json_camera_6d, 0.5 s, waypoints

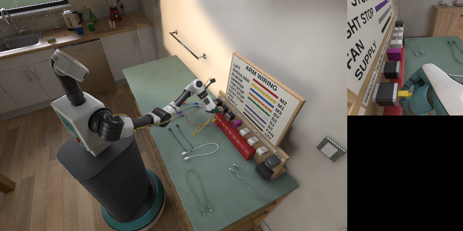R 295 -35 1219, 65 42 64, 13 76 -63, 3, tips 10 35 123, 16 61 127, 7 45 63, -10 43 56, -22 42 51. Base. Camera 1039, -6 -69 -72
{"arm": {"position": [0.295, -0.035, 1.219], "rotation": [0.750, -0.496, -0.438, 0.133, 0.761, -0.634], "gripper": 0.003, "thumb": [0.010, 0.035, 0.123], "index": [0.016, 0.061, 0.127], "middle": [0.007, 0.045, 0.063], "ring": [-0.010, 0.043, 0.056], "little": [-0.022, 0.042, 0.051]}, "base": [0.000, 0.000, 0.000]}

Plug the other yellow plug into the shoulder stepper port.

{"arm": {"position": [0.294, -0.034, 1.220], "rotation": [0.750, -0.497, -0.436, 0.135, 0.761, -0.634], "gripper": 0.014, "thumb": [0.014, 0.027, 0.124], "index": [0.015, 0.067, 0.125], "middle": [0.006, 0.045, 0.072], "ring": [-0.010, 0.041, 0.064], "little": [-0.021, 0.040, 0.058]}, "base": [0.000, 0.000, 0.000]}
